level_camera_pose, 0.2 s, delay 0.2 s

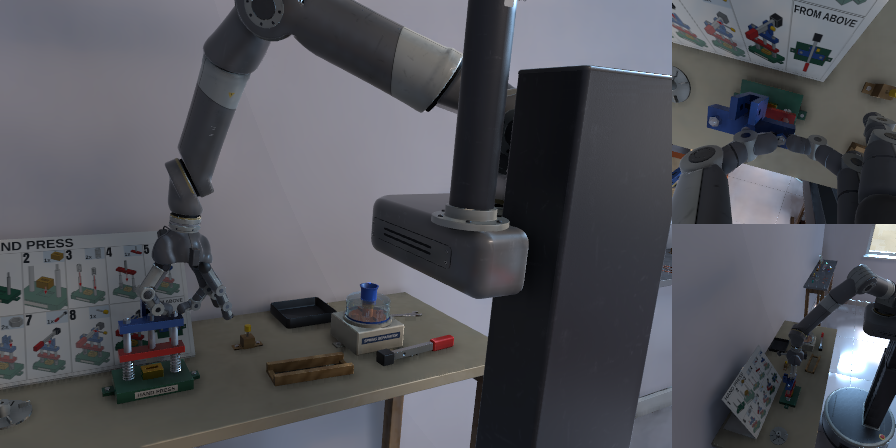R -305 409 1006, -11 99 -1, 77 9 63, 9, tips 0 -20 158, 30 108 170, 0 13 159, -30 102 173. Base. Camera 558, 1 20 98, 100 -5 0
R424602502489599499577509563009t500500500i500500500m500500500r500500500 B500500500

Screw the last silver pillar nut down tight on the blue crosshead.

R424603501490599500514502599016t500497500i500504497m500504500r500504497
